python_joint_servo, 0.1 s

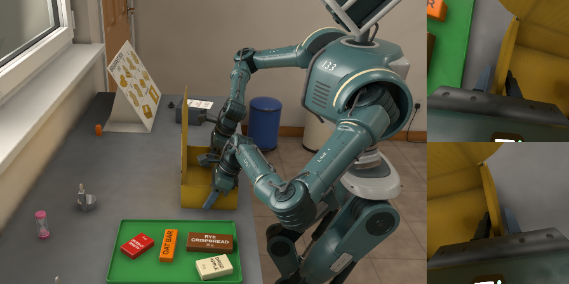R joints 71 38 -103 115 41 -74 89, 432 -121 25, 40 -1 -92, -1 -100 1, 31. L joints 51 38 -81 116 33 -83 78, 430 118 26, 41 -1 -91, 1 -100 1, 31. Torso joints 412. Base. Camera 448 1138 761, -2 -89 -46, -100 1 4
right.servo_j([1.244, 0.655, -1.794, 2.009, 0.719, -1.292, 1.562])
right.gripper.move(0.031)
left.servo_j([0.899, 0.669, -1.409, 2.024, 0.573, -1.446, 1.356])
left.gripper.move(0.031)
torso.move(0.412)
base.move(0.000, 0.000, 0.000)

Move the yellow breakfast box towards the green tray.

right.servo_j([1.292, 0.677, -1.755, 2.062, 0.779, -1.341, 1.545])
right.gripper.move(0.034)
left.servo_j([0.938, 0.676, -1.370, 2.080, 0.626, -1.514, 1.353])
left.gripper.move(0.034)
